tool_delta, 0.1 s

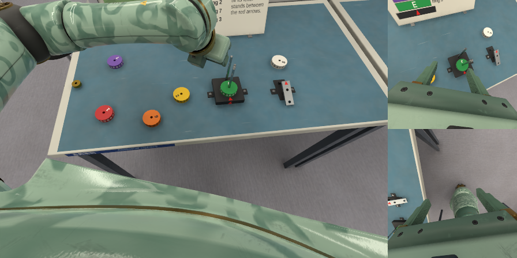R 472 357 118, 0 100 0, 35 0 -94, 110. L 45 361 388, 26 82 51, 89 -1 -45, 70. Base. Head 12 64. Camera 543, 0 90 43, 100 0 0

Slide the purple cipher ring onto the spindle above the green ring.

R500499500 L494442509517500476500 B500500500
